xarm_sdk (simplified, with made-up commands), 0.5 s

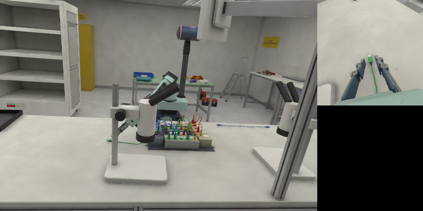R 649 -385 57, -12 -66 -74, -99 16 2, 36. Base. Camera 1754 -259 606, -95 10 -31, 8 99 8
arm.set_servo_cartesian([648.8, -385.3, 57.5, 178.8, -42.3, -98.6])
arm.set_gripper_position(221)
base.move(0.0, 0.0, 0.0)

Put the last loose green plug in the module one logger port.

arm.set_servo_cartesian([649.5, -394.4, 25.1, 179.5, -42.4, -100.0])
base.move(0.0, -0.2, 0.0)
